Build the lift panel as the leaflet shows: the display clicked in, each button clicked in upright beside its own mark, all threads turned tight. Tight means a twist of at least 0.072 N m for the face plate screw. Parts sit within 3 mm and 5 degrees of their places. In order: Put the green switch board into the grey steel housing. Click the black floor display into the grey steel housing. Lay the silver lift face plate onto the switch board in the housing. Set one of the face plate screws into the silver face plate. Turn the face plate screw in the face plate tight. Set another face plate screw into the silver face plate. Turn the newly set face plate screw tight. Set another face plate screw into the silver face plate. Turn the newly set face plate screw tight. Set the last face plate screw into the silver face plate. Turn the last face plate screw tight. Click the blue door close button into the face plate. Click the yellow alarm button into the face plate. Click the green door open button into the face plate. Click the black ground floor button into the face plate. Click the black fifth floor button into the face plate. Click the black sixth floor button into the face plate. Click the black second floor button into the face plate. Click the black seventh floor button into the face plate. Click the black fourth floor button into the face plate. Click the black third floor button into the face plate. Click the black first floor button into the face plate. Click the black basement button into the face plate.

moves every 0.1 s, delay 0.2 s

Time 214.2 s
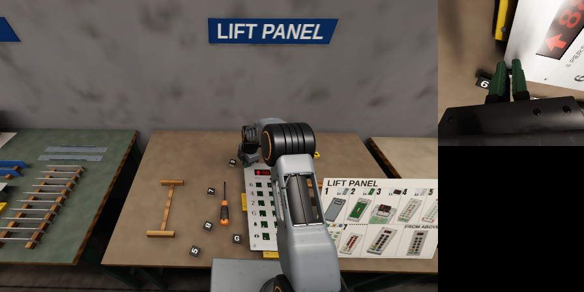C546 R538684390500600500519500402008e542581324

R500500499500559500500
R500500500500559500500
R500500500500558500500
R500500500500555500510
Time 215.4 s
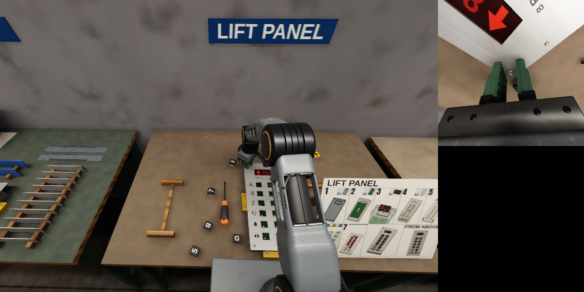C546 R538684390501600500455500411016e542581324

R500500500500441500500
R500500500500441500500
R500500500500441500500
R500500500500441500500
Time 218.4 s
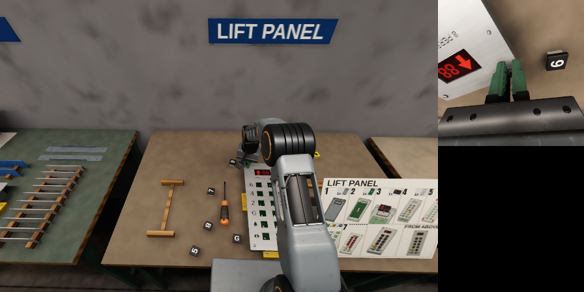C546 R538684390500600499414500551008e542581324

R500500500500559500500
R500500500500559500500
R500500500500559500500
R500500500500558500500
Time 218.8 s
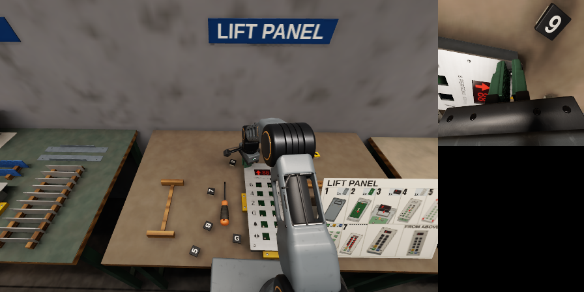C546 R538684390500600500486500599008e542581324

R500500499500558500500
R500500499500559500500
R500500499500558500500
R500500499500559500500
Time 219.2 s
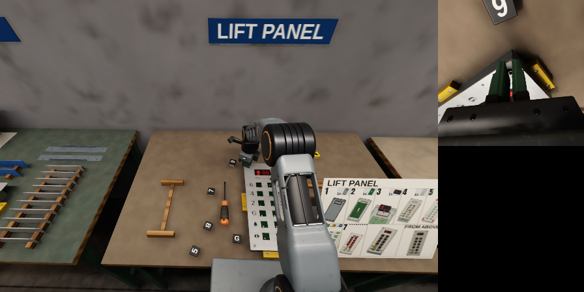C546 R538684390500600500567500574008e542581324

R500500499500558501500
R500500499500558501500
R500500499500559500500
R500500499500559500500
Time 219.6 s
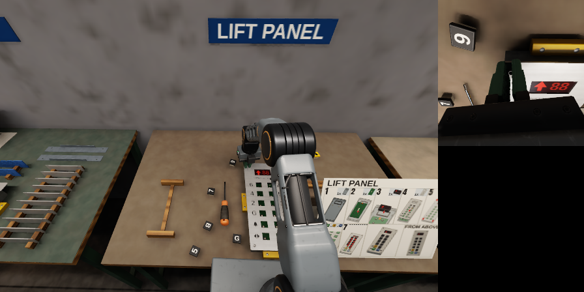C546 R538684390500600501600500495008e542581324

R500500499500558501500
R500500499500558501500
R500500499500558500500
R500500499500559500500
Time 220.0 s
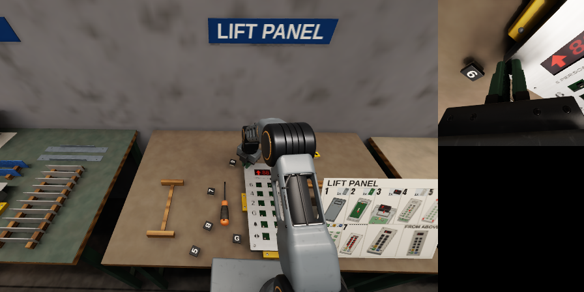C546 R538684390500600501559500419008e542581324

R500500499500559501500
R500500499500559501500
R500500499500558501500
R500500500500559500500
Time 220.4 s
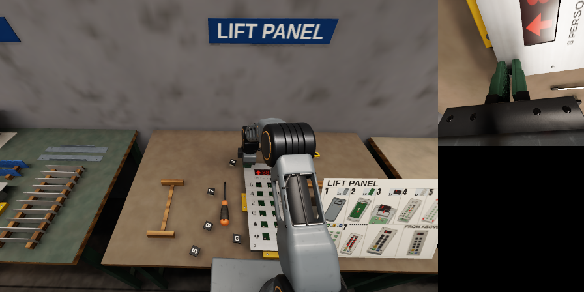C546 R538684390500600500475500403008e542581324

R500500500499558500500
R500500500500555501510
R500500500500538500507
R500500500500515500500
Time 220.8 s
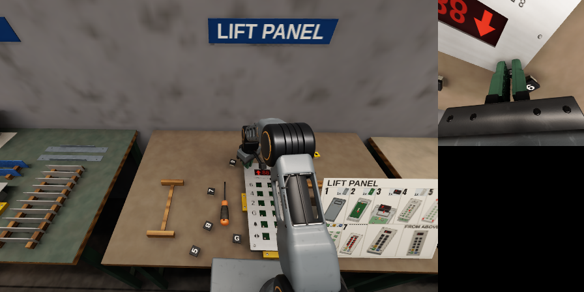C546 R538684390500600500410500457008e542581324

R500500500500482500500
R500500500500454500500
R500499500500442500500
R500499500500441500500
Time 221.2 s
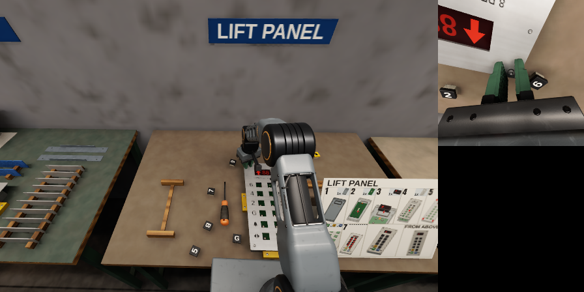C546 R538684390500600500420500440015e542581324

R500500500500441500500
R500500500500440500500
R500500500500441500500
R500500500500442500500
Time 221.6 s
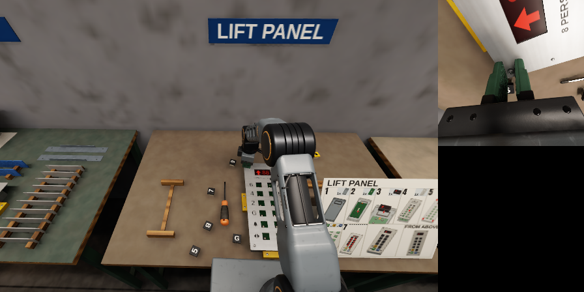C546 R538684390500600500497500400015e542581324

R500500500500441500500
R500500500500441500500
R500500500500441500500
R500500500500441499500
